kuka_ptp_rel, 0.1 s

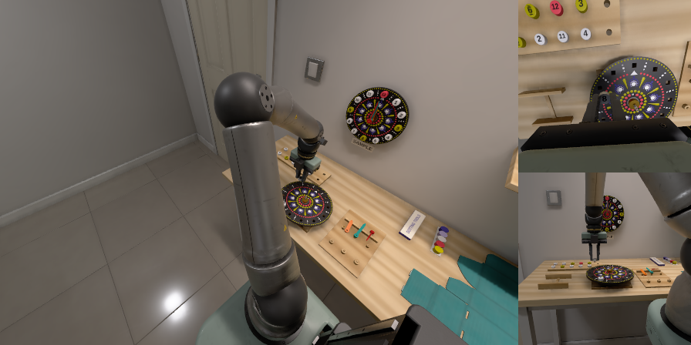R joints 15 31 -54 114 32 51 4, 282 -383 98, 0 0 -100, -100 -1 0, 19. Torso joints 460. Base. Camera -6 97 673, 53 -46 -72, -66 -76 0

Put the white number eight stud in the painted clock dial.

PTP_REL {A1 -3.35, A2 -1.78, A3 -0.64, A4 3.14, A5 -0.71, A6 -1.88, A7 2.05}
GRIP(0.0)
